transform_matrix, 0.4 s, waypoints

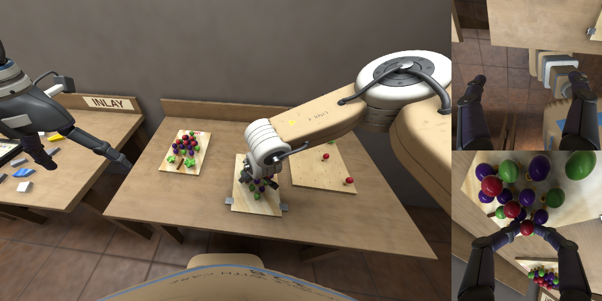R 420 -88 69, 47 0 -88, -63 70 -33, 16, tips 0 -16 145, 0 17 146. L 274 272 320, 0 0 -100, 0 -100 0, 126, tips 0 75 146, 0 -74 147. Base. Camera 97 1 558, 66 0 -75, -1 -100 0
right matrix: -0.622 -0.628 0.468 0.420 -0.712 0.703 -0.002 -0.088 -0.328 -0.334 -0.884 0.069; gripper: 0.016; thumb: 0.000 -0.016 0.145; index: 0.000 0.017 0.146
left matrix: 1.000 0.000 -0.002 0.274 0.000 -1.000 -0.001 0.272 -0.002 0.001 -1.000 0.320; gripper: 0.126; thumb: 0.000 0.075 0.146; index: 0.000 -0.074 0.147
base: 0.000 0.000 0.000

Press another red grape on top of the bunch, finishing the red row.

right matrix: -0.621 -0.629 0.467 0.417 -0.712 0.702 -0.002 -0.088 -0.327 -0.333 -0.884 0.058; gripper: 0.002; thumb: 0.000 0.006 0.135; index: 0.000 -0.016 0.129
left matrix: 1.000 0.000 -0.002 0.274 0.000 -1.000 0.001 0.272 -0.002 -0.001 -1.000 0.320
